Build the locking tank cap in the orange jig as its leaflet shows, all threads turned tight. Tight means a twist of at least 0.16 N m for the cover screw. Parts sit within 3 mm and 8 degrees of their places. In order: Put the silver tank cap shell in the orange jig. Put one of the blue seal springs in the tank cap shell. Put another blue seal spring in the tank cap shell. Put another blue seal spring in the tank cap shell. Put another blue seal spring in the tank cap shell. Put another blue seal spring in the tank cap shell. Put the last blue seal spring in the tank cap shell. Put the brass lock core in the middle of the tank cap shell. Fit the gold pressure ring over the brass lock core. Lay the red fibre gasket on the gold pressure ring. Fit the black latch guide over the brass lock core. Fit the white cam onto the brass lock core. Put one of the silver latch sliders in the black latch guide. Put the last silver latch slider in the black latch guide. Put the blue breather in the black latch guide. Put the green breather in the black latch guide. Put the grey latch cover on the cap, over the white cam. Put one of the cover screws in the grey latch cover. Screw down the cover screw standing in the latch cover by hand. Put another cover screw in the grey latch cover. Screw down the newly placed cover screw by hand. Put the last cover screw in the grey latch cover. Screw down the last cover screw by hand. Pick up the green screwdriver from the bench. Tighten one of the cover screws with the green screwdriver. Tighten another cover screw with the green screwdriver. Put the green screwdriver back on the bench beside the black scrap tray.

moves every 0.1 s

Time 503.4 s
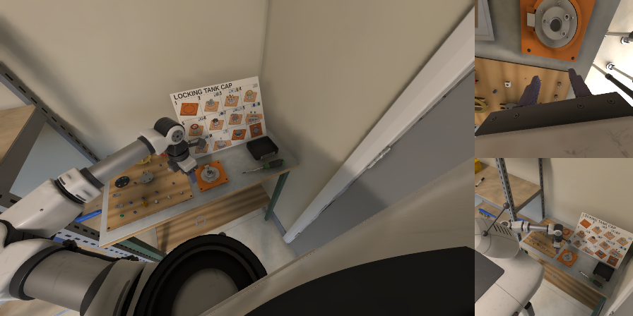C550 R449632335501600500575499433056e403572260

R457501472500496500500e495503450
R457501472500495500500e499502454
R457500472499495501500e501500456
R457499472500496501500
R457499472500496500500
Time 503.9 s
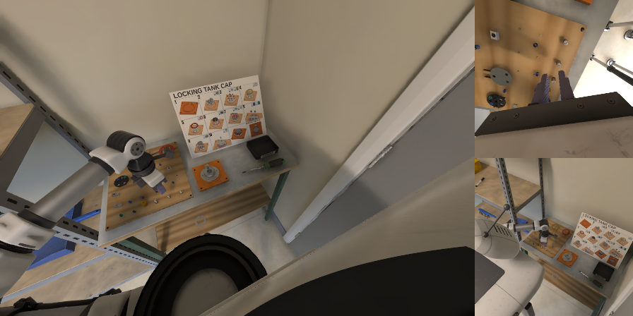C550 R426631320500600500580500440020e402572234

R457500472500496500500
R457502472500496500500
R459504473500496501500
R465510477499496501500
R473517482499497500500
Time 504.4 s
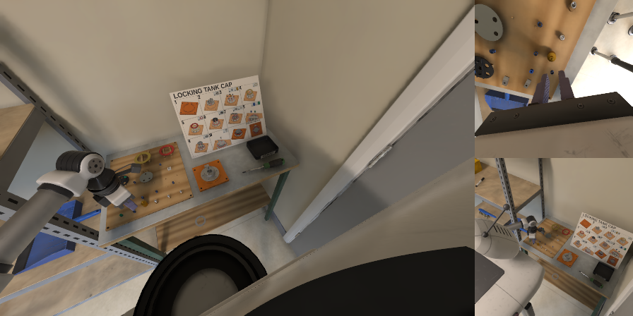C550 R406634306500600500584500446020e407573217

R484518491
R495515497
R499508500
R500503500
hold
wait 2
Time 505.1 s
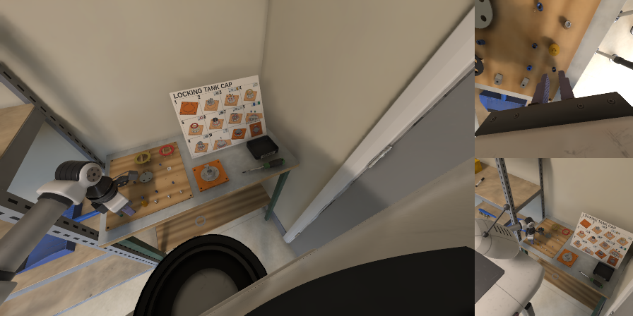C550 R403639305500600500584500446020e407576214

hold
hold
R501505500
R502510500
R502511501
R501509501
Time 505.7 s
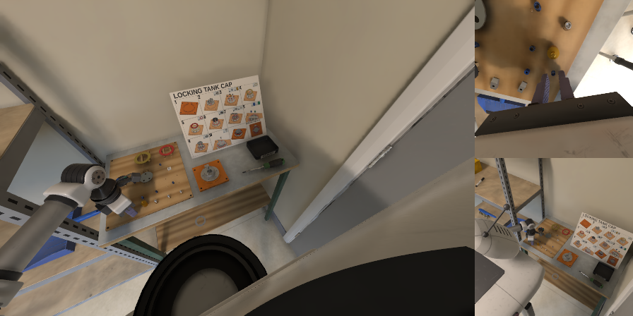C550 R404643305500600500584500446020e407578215

R500506500
hold
hold
R500499500500500501480
hold
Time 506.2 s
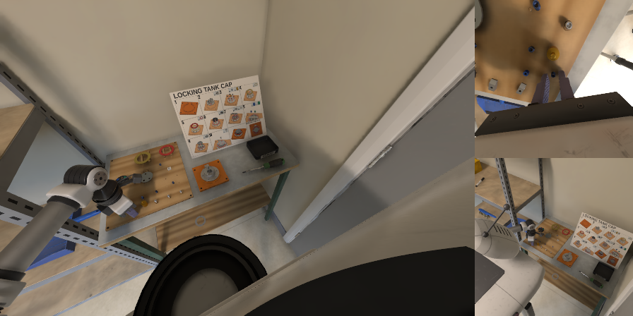C550 R404644305500600500584500446020e407578215

R500500500500500500500
hold
hold
hold
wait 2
R500492500
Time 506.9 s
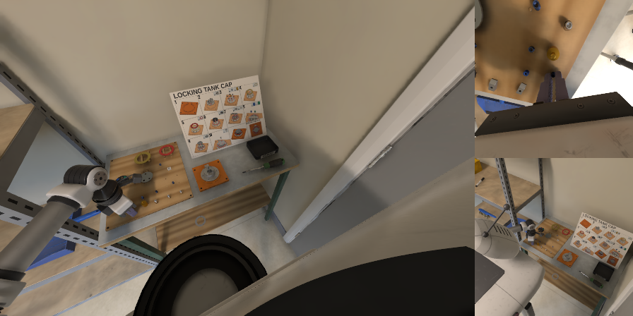C550 R404644305500600500584500446008e407578215

R500484500
R502476501
R507472503500499500500
R519476509500497500500
R531484516500496500500
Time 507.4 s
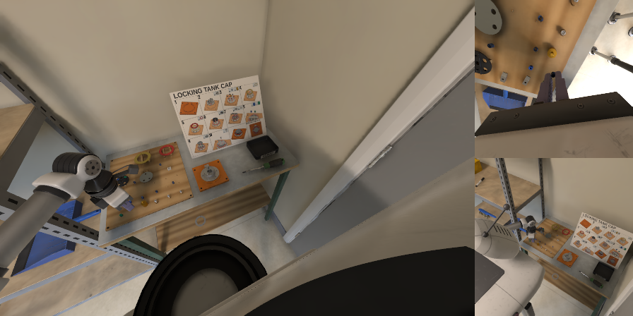C550 R407632307500600500585500448008e407572216

R539492521500495500500
R543498523500495499500
R545500524500494499500e492502533
R545500524500494500500
R545500524500494500500
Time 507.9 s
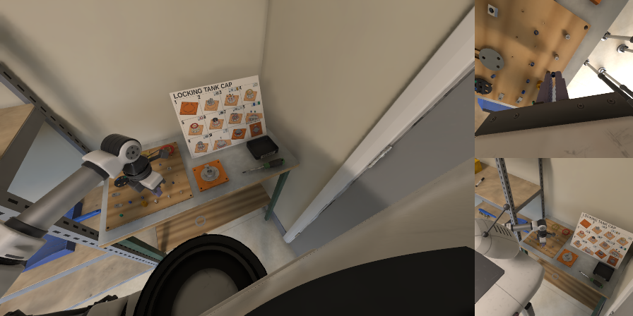C550 R430630319500600500590500457008e403570232

R545500523500494500500
R546500523501494499500
R546501523501494499500
R545501524500494500500
R544502523500494500500e506503549
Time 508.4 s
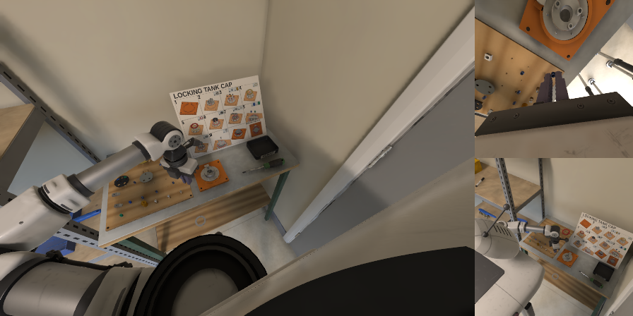C550 R454630331500600500594500467008e403569257

R539506520500495500500e508505544
R532510517500496500500
R520513511
R510512505501499499500
R503508501501499499500
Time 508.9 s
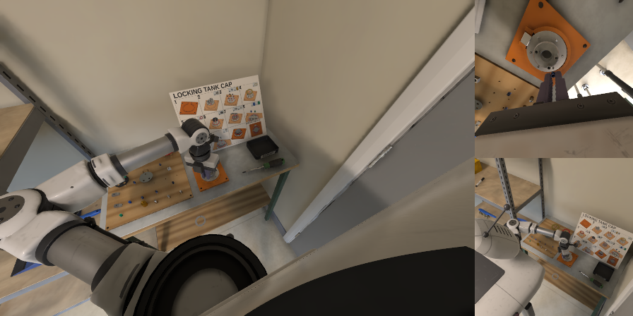C550 R469635338500600500596500473008e406571273

hold
hold
hold
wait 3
R499503500500500501500
R499506501
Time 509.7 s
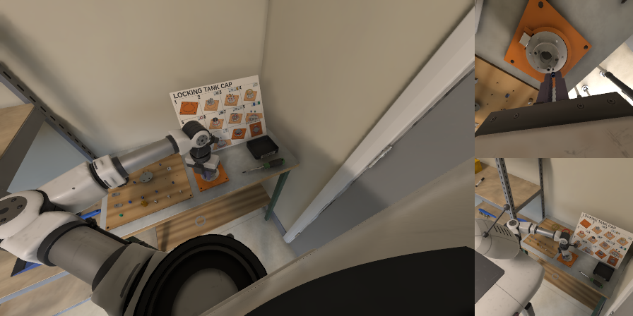C550 R469637338499600500596501474008e406572273

R500509501
R500510501
R500509500
R500507500
R500504500
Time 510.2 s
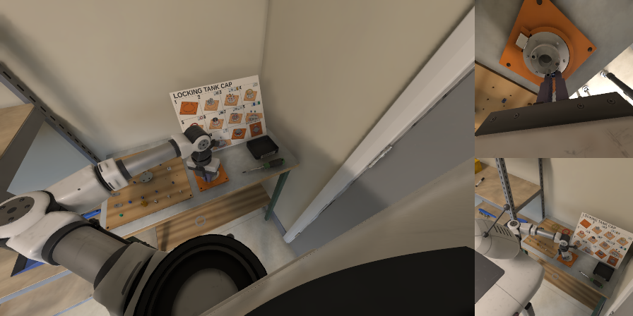C550 R469641339499600500596501474008e406574274

hold
hold
R500500500500500500510
R500500500500500500506
hold
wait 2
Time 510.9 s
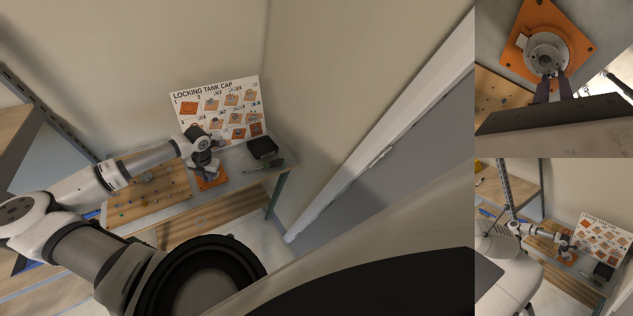C550 R469641339499600500596501474018e406574274

hold
hold
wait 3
R500493500
R499485500
R492479497
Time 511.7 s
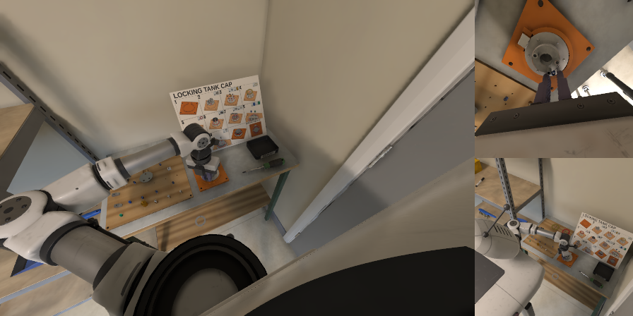C550 R468638339499600500596501474014e406572273

R482477494
R469483491500499500500
R459491489500499500506
R453497487500499500500
R452499486500499500500e495503460
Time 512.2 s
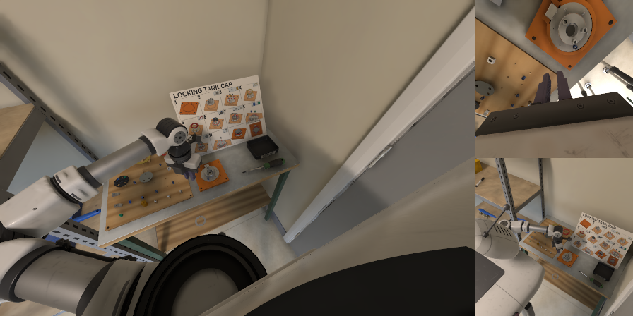C550 R451631334500600501597501475014e403569257

R451500486499499500500e497505464
R451500487499499500500
R451500486500499500500
R452500486500499500500
R452501487500498500500
